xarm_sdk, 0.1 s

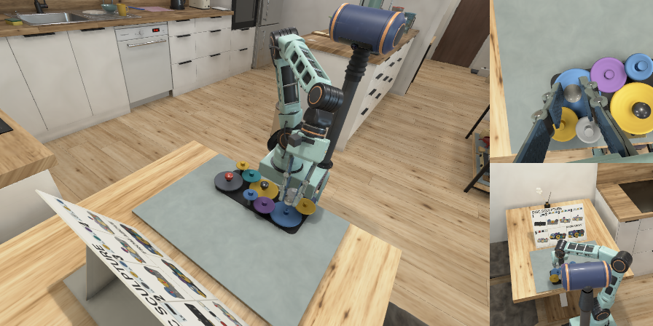R 409 151 870, 39 3 -92, 4 -100 -2, 27. Base. Camera 931 282 1372, -69 -38 -61, -54 84 9
arm.set_servo_cartesian([408.9, 150.6, 870.4, -179.1, -23.0, 1.9])
arm.set_gripper_position(165)
base.move(0.0, 0.0, 0.0)

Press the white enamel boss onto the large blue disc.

arm.set_servo_cartesian([408.1, 149.9, 866.9, -179.0, -22.9, 1.8])
arm.set_gripper_position(0)
